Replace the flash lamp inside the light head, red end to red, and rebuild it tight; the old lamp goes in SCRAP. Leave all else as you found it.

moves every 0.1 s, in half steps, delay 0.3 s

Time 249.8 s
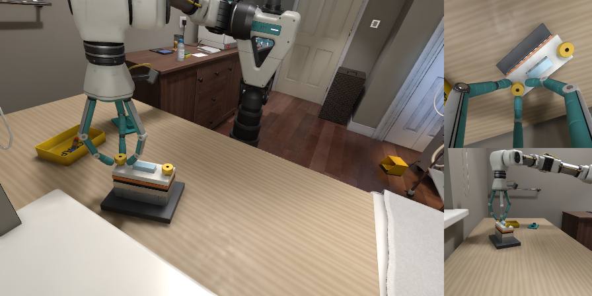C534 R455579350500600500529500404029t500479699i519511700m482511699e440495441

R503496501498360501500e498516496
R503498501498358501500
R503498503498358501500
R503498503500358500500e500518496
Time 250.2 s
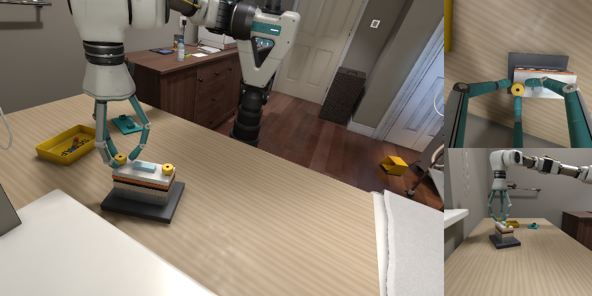C534 R455579350501600500588499452030t500479699i519511700m481511700e439498441

R503496501500360500500
R503498501499360503500e500516496
R503498501498360501500
R503498501498360501500e501510497
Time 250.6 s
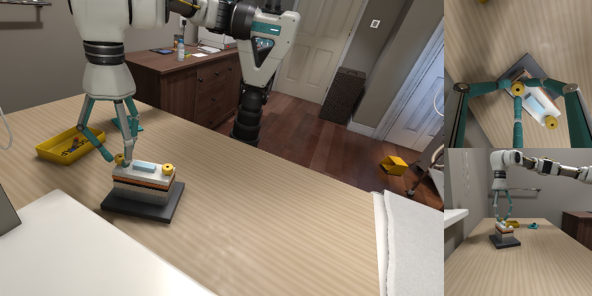C534 R455579350501600500596499528030t500479699i519511700m481511700e438501441

R503496501500360500500
R503496501500364500500t500503500i497498500m503498500
R503498503500382500500t500505500i495497500m505497500
R502498504498408501500t500505500m505497500e497510499
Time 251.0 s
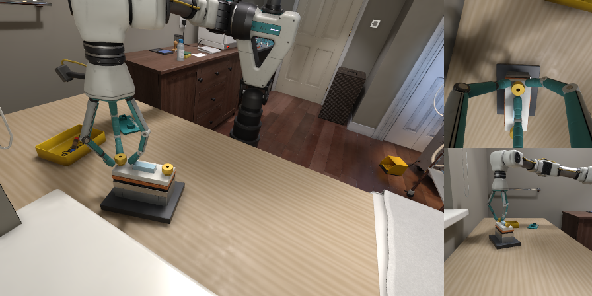C534 R455579350501600500549500587030t500479699i519511700m481511700e438503441

R503496501498438501500t500505500i495497500m505497500
R503496501498462501500t500502499i498498499m503499499
R503498501500484500500t500508497i489493496m512494495
R503498503500504500500t500515494i481488491m521489491
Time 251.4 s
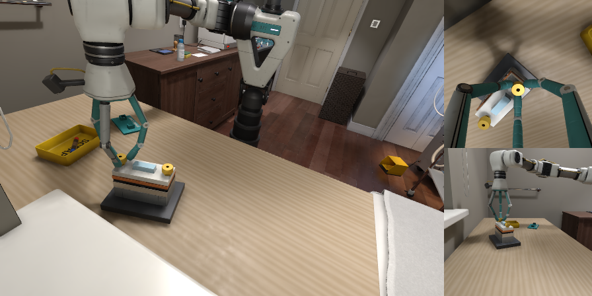C534 R455579350500600500489500599022t500483700i515509700m485508700e438504441

R503496501500530500500t500519493i475484489m526487489
R503496501500554500500i476485489
R503496501500586500500e507492495
R503496503500614500500m524485489
